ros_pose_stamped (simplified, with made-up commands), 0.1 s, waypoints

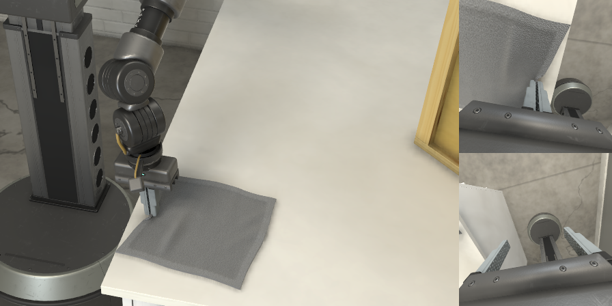R 455 45 1191, 0 0 -100, 0 -100 0, 110. L 560 487 943, 1 8 -100, -10 -99 -8, 3. Camera 1581 807 1986, -75 -13 -64, -20 98 4
right_pose: {position: {x: 0.4554, y: 0.0447, z: 1.1914}, orientation: {x: -1.000, y: 0.000, z: 0.001, w: 0.000}}
right_gripper: {position: 0.1100}
left_pose: {position: {x: 0.5599, y: 0.4875, z: 0.9433}, orientation: {x: -0.998, y: 0.050, z: -0.001, w: 0.042}}
left_gripper: {position: 0.0025}

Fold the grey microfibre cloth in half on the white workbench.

right_pose: {position: {x: 0.4546, y: 0.0454, z: 1.1919}, orientation: {x: -1.000, y: 0.000, z: 0.000, w: 0.000}}
left_pose: {position: {x: 0.5625, y: 0.5115, z: 0.9694}, orientation: {x: -0.995, y: 0.046, z: 0.004, w: -0.091}}
left_gripper: {position: 0.0003}
